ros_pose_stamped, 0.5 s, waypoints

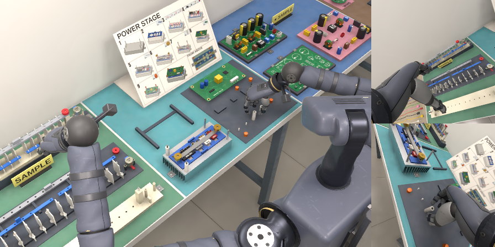R 521 -291 39, 0 0 -100, 74 67 0, 14, tips 15 27 124, 15 67 126, 6 44 74, -10 41 66, -21 39 60. L 540 420 353, 0 0 -100, -99 -17 0, 96, tips 15 12 123, 21 -106 124, 4 -106 125, -13 -107 122, -28 -104 102. Base. Camera -208 688 1333, 49 -44 -75, -65 -76 1
right_pose: {position: {x: 0.5208, y: -0.2906, z: 0.0394}, orientation: {x: -0.406, y: -0.914, z: 0.001, w: 0.000}}
right_gripper: {position: 0.0136}
right_thumb: {thumb_x: 0.0148, thumb_y: 0.0271, thumb_z: 0.1241}
right_index: {index_x: 0.0155, index_y: 0.0675, index_z: 0.1260}
right_middle: {middle_x: 0.0060, middle_y: 0.0439, middle_z: 0.0744}
right_ring: {ring_x: -0.0104, ring_y: 0.0406, ring_z: 0.0656}
right_little: {little_x: -0.0212, little_y: 0.0391, little_z: 0.0595}
left_pose: {position: {x: 0.5397, y: 0.4202, z: 0.3530}, orientation: {x: -0.764, y: 0.645, z: 0.000, w: 0.000}}
left_gripper: {position: 0.0960}
left_thumb: {thumb_x: 0.0151, thumb_y: 0.0120, thumb_z: 0.1231}
left_index: {index_x: 0.0211, index_y: -0.1057, index_z: 0.1242}
left_middle: {middle_x: 0.0040, middle_y: -0.1062, middle_z: 0.1253}
left_ring: {ring_x: -0.0125, ring_y: -0.1069, ring_z: 0.1215}
left_little: {little_x: -0.0281, little_y: -0.1044, little_z: 0.1022}
base: {forward: 0.0000, left: 0.0000, turn_left: 0.000}

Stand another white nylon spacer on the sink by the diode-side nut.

right_pose: {position: {x: 0.5210, y: -0.2907, z: 0.0367}, orientation: {x: -0.406, y: -0.914, z: -0.002, w: 0.000}}
right_gripper: {position: 0.0064}
right_thumb: {thumb_x: 0.0148, thumb_y: 0.0318, thumb_z: 0.1247}
right_index: {index_x: 0.0155, index_y: 0.0620, index_z: 0.1260}
right_middle: {middle_x: 0.0059, middle_y: 0.0438, middle_z: 0.0744}
right_ring: {ring_x: -0.0105, ring_y: 0.0407, ring_z: 0.0656}
right_little: {little_x: -0.0208, little_y: 0.0390, little_z: 0.0595}
left_pose: {position: {x: 0.5396, y: 0.4203, z: 0.3529}, orientation: {x: -0.764, y: 0.645, z: 0.000, w: 0.000}}
